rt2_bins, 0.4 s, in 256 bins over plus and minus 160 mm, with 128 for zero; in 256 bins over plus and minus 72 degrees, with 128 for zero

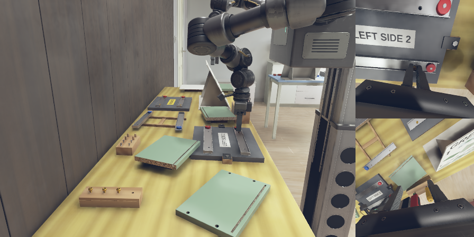R 366 -373 290, 0 0 -100, -25 -97 0, 64. L 247 -59 42, 1 0 -100, -8 -100 0, 10. Base. Camera 335 978 396, 16 -94 -30, -99 -17 0

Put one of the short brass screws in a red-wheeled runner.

0 128 128 128 128 128 128 106 128 128 130 128 128 128 203 128 128 128
